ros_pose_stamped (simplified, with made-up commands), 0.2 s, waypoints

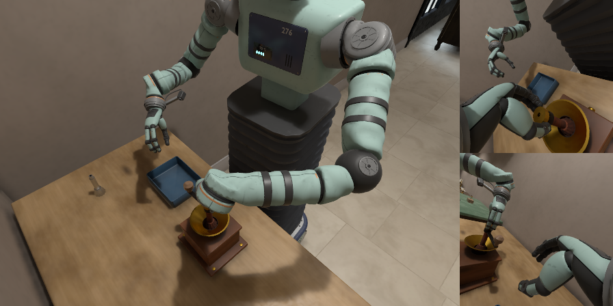R 411 -147 1062, 19 50 -85, 85 35 39, 46, tips 13 10 104, 20 69 105, 5 69 105. L 455 91 1033, 0 0 -100, 32 95 0, 28, tips 12 -19 104, 20 -59 105, 5 -59 105. Base. Camera 729 417 1653, -52 -47 -72, -66 75 -1
right_pose: {position: {x: 0.4108, y: -0.1467, z: 1.0615}, orientation: {x: -0.503, y: -0.819, z: -0.272, w: 0.051}}
right_gripper: {position: 0.0462}
right_thumb: {thumb_x: 0.0127, thumb_y: 0.0099, thumb_z: 0.1041}
right_index: {index_x: 0.0199, index_y: 0.0687, index_z: 0.1050}
right_middle: {middle_x: 0.0053, middle_y: 0.0687, middle_z: 0.1053}
left_pose: {position: {x: 0.4552, y: 0.0908, z: 1.0330}, orientation: {x: 0.161, y: 0.987, z: -0.001, w: 0.002}}
left_gripper: {position: 0.0282}
left_thumb: {thumb_x: 0.0123, thumb_y: -0.0186, thumb_z: 0.1040}
left_index: {index_x: 0.0201, index_y: -0.0594, index_z: 0.1054}
left_middle: {middle_x: 0.0052, middle_y: -0.0595, middle_z: 0.1048}
base: {forward: 0.0000, left: 0.0000, turn_left: 0.000}

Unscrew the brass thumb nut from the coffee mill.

right_pose: {position: {x: 0.4107, y: -0.1472, z: 1.0615}, orientation: {x: -0.503, y: -0.819, z: -0.273, w: 0.052}}
right_gripper: {position: 0.0466}
right_thumb: {thumb_x: 0.0129, thumb_y: 0.0096, thumb_z: 0.1041}
right_index: {index_x: 0.0200, index_y: 0.0687, index_z: 0.1050}
right_middle: {middle_x: 0.0052, middle_y: 0.0689, middle_z: 0.1054}
left_pose: {position: {x: 0.4550, y: 0.0892, z: 1.0333}, orientation: {x: 0.390, y: 0.921, z: -0.002, w: 0.000}}
left_gripper: {position: 0.0247}
left_thumb: {thumb_x: 0.0131, thumb_y: -0.0210, thumb_z: 0.1040}
left_index: {index_x: 0.0202, index_y: -0.0553, index_z: 0.1054}
left_middle: {middle_x: 0.0053, middle_y: -0.0566, middle_z: 0.1051}
base: {forward: 0.0001, left: 0.0000, turn_left: 0.000}
